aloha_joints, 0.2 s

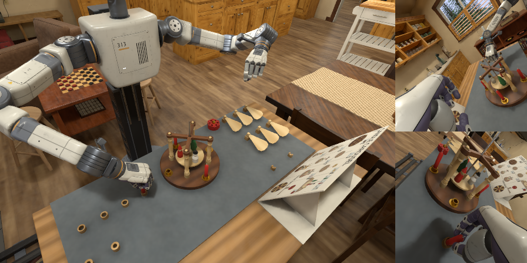R joints 87 55 -106 91 120 -46 -57, 548 -227 71, 0 0 -100, 26 97 0, 8, tips 15 33 124, 24 57 126, 7 53 126, -10 40 66, -21 39 60. L joints 36 65 -13 102 113 -70 -40, 517 295 290, 19 -36 -91, -43 81 -41, 18, tips 17 -24 107, 17 -70 108, 7 -44 74, -10 -40 66, -21 -39 59. Torso joints 707. Base. Camera 1019 -356 746, -57 46 -68, 61 79 2
[0.630, 1.136, -0.230, 1.788, 1.974, -1.226, -0.690, 0.19, 0.017, -0.024, 0.107, 0.017, -0.070, 0.108, 0.007, -0.044, 0.074, -0.010, -0.040, 0.066, -0.021, -0.039, 0.059, 1.514, 0.965, -1.853, 1.582, 2.095, -0.796, -0.990, 0.08, 0.015, 0.033, 0.124, 0.024, 0.057, 0.126, 0.007, 0.053, 0.126, -0.010, 0.040, 0.066, -0.021, 0.039, 0.060, 0.707, 0.000, 0.000, 0.000]

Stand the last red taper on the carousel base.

[0.630, 1.136, -0.230, 1.788, 1.974, -1.226, -0.690, 0.19, 0.017, -0.024, 0.107, 0.016, -0.070, 0.107, 0.007, -0.044, 0.073, -0.010, -0.040, 0.066, -0.021, -0.039, 0.059, 1.514, 0.966, -1.853, 1.582, 2.095, -0.796, -0.989, 0.00, 0.015, 0.042, 0.122, 0.023, 0.052, 0.125, 0.006, 0.052, 0.124, -0.010, 0.040, 0.063, -0.021, 0.039, 0.057, 0.707, 0.000, 0.000, 0.000]
